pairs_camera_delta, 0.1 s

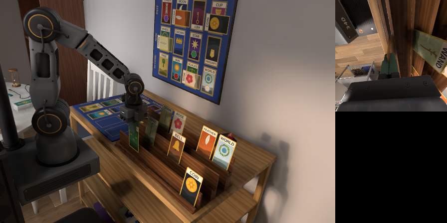R -136 69 970, -6 90 44, 75 -25 61, 0. Base. Camera 635, 6 -90 -44

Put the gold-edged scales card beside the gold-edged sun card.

position x=-7 y=-39 z=-4 rotation rx=-0.4 ry=-0.2 rz=+0.3 grip=+1 | base forward=+0 left=+0 turn_left=+0.0
